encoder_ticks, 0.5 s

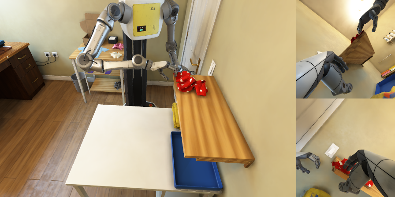R joints 27 48 -58 124 4 -21 45, 537 -16 1144, 36 54 -76, 43 63 64, 45, tips 14 20 134, 25 81 136, 7 82 136, -11 82 131. L joints -17 19 -25 110 39 18 -30, 526 196 1007, 89 -23 -40, -39 11 -91, 42, tips 14 -22 134, 25 -80 135, 7 -80 136, -11 -81 131. Torso joints 939. Base. Camera 1244 -554 1697, -67 35 -65, 44 90 4
2359,2590,1389,3460,2096,1813,2554,45,14,20,134,25,81,136,7,82,136,-11,82,131,1858,2261,1767,3303,2496,2255,1701,42,14,-22,134,25,-80,135,7,-80,136,-11,-81,131,939,0,0,2048

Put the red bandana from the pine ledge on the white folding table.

2352,2584,1389,3452,2092,1817,2550,45,13,20,134,25,81,136,7,82,136,-11,82,131,1858,2261,1767,3303,2496,2256,1701,42,14,-21,134,24,-80,136,7,-80,136,-11,-81,131,939,0,0,2048
